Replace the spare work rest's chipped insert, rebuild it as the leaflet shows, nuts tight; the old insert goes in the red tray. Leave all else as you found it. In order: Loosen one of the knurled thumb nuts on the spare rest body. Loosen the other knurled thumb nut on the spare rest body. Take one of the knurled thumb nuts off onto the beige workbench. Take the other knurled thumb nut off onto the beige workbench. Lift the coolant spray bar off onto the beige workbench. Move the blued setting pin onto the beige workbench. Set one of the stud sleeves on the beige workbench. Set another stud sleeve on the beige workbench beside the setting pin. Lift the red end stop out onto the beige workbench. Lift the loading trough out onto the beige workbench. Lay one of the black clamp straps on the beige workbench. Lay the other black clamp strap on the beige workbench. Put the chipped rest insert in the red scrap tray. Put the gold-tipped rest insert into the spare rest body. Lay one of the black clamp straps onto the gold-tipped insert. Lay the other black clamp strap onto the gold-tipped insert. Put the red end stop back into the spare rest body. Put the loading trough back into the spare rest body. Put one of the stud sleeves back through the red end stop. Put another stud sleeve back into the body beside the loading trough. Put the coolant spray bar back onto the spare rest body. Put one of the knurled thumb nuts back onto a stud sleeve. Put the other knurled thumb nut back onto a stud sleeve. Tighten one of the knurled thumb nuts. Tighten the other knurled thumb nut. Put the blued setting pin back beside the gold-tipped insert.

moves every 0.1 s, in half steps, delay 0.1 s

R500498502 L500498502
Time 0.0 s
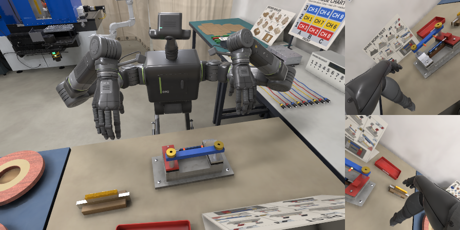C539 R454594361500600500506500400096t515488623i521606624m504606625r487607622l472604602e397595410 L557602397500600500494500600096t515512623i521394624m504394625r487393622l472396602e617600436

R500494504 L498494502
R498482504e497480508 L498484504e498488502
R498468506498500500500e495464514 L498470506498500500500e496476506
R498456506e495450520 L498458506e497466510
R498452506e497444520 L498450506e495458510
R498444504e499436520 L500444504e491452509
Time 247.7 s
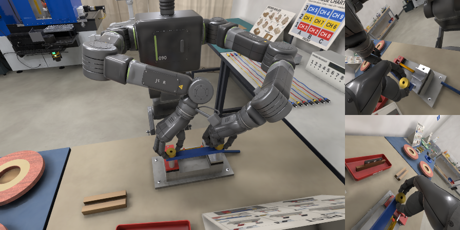C539 R495615348500600500410500457028t513524624i524567625m507568626r490543556l478542551e445551381 L535615355500600499595500469029t515476624i524432625m507432625r490457556l478458551e592566412

R498498502500458500500t501495500i500505500m500505500r500500501l500500501 L497498504500458498500t499502500i500496500m500496500
R498498502500430498500r500500503l500499504e451476501 L497498504500430500500t500502500i500498500
R498498502500406498500t501498500r500499503l501497504 L499498504500406500500m500499500
R497496504500402500500r500498506l500499504 L500496502500402500500e555460546
R497496504500412500500i500501500r500499504l500500503e456488506 L498496502500412500500t500501500i500499500r500502503l500501503e535426533
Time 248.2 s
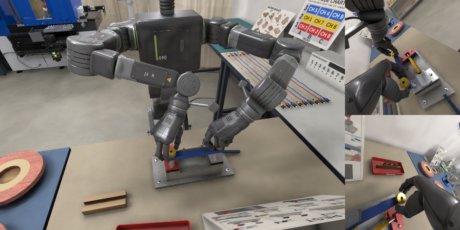C539 R495615348500600500446500416038t514520624i524572625m507573626r490542559l478539554e435547381 L535615355501600500597499523035t514478624i524429625m507428625r490457556l478458551e602565419

R498498502500420498500r500500504l500500503 L498498502498420500500m500499500r500501503e517408521
R496502501500424498500r500500502 L500502502500424500500t501501500r500502507l501502506
R496496501500430498500r500500502l500500502 L498496502498428502500i500499500e491432505
R498498502500432498500r500500502l501500502 L497498504500430502500r500500504l500500503
R498496502500432498500 L497498504500430500500r500500502l500500502e481458493
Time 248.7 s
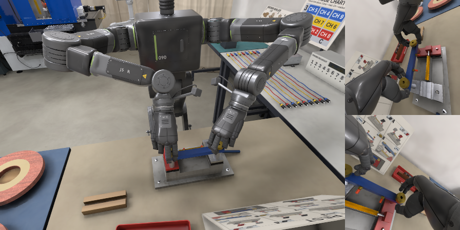C539 R495615348499600501511501401038t515520624i524573625m507573626r490541564l478540558e418544384 L535615355501600500562500579037t515479624i524427625m507427625r490459563l479461557e606546425

R500496502500426498500r500499501 L498498502500426500500r500500502l500500502
R500498502500420498500e454494518 L498498500498420500500
R498500502500422498500 L498496500498420500500
R498498500500426500500 L500496502500422500500r500501501e455492466
R498498500500428500500 L500496502500426500500
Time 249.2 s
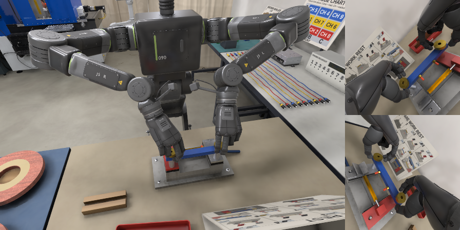C539 R495615348500600500569501428038t515520624i524573625m507573626r490540566l479539560e406544388 L535615355500600500501500600037t515479624i524427625m507427625r490459565l478461559e600541421

R500498500500430498500 L500498502500428500500
R500498502500428498500e491562496 L500500502500426500500e445498464
R500498502498424500500e499586492 L500498502500424498500e464496475
R500498502498422500500e516596489 L500498502500424498500e435502464
R500498502500410500500 L500500502502412498500
